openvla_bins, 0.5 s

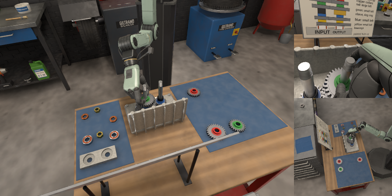R -6 4 782, 44 71 55, -31 69 -65, 15, tips 23 32 130, 25 78 132, 8 54 76, -13 51 68. Base. Camera 666, -6 -71 -70

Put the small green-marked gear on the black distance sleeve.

118 107 112 128 130 130 56 128 123 127 127 135 128 128 127 137 128 126 136 128 128 128
